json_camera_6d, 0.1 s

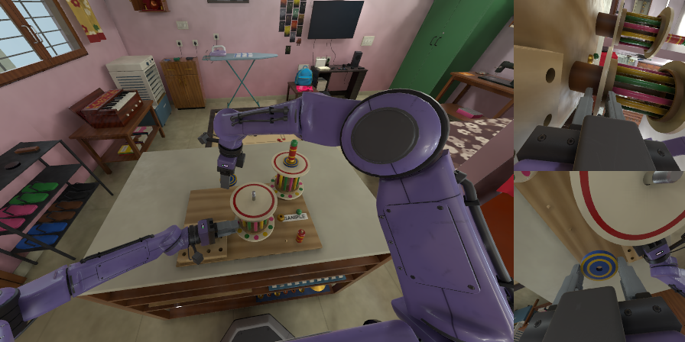R -100 24 592, -17 68 72, -16 70 -70, 58. L -81 203 623, 95 -11 31, 13 -73 -67, 24. Base. Camera 661, 0 -71 -70
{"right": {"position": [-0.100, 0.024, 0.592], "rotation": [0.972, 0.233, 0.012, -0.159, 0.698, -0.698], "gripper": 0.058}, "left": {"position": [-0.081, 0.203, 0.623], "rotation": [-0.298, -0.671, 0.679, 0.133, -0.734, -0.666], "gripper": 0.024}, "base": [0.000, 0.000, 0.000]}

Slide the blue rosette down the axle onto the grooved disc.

{"right": {"position": [-0.073, 0.024, 0.532], "rotation": [0.984, 0.102, 0.145, 0.033, 0.700, -0.713], "gripper": 0.048}, "left": {"position": [-0.081, 0.203, 0.623], "rotation": [-0.298, -0.671, 0.679, 0.134, -0.734, -0.666], "gripper": 0.024}, "base": [0.000, 0.000, 0.000]}
